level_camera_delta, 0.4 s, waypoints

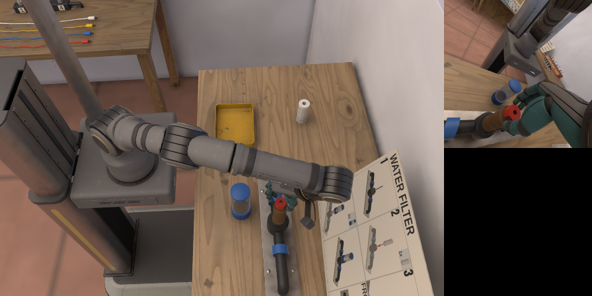R 91 876 416, 1 100 -1, -79 1 61, 34, tips 14 15 105, 18 63 106, 3 62 105. Base. Camera 1053, -5 83 55, 100 6 0

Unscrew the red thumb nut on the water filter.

R500500501501618500499t499500500i500499500m500500500 B500500500
